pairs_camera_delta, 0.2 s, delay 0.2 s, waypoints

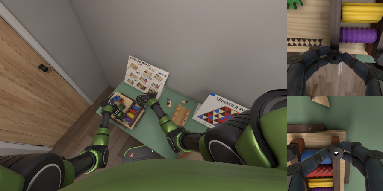R -16 97 1024, 1 50 87, 88 41 -24, 19, tips 0 -18 144, 12 17 146, -12 19 146. L -192 200 968, 0 47 88, 81 51 -27, 20, tips 0 19 144, 12 -17 146, -12 -18 146. Base. Camera 1024, 0 -48 -88

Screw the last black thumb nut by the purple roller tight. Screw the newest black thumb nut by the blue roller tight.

R: position x=-1 y=-6 z=-14 rotation rx=+0.6 ry=-5.2 rz=-8.7 grip=+3 thumb thumb_x=+0 thumb_y=-2 thumb_z=+0 index index_x=+0 index_y=+2 index_z=+0 middle middle_x=+0 middle_y=+1 middle_z=+0 | L: position x=+0 y=-8 z=-14 rotation rx=-0.5 ry=-4.8 rz=-8.6 grip=+3 thumb thumb_x=+0 thumb_y=+3 thumb_z=+0 index index_x=+0 index_y=-2 index_z=+0 middle middle_x=+0 middle_y=-2 middle_z=+0 | base forward=+0 left=+0 turn_left=+0.0
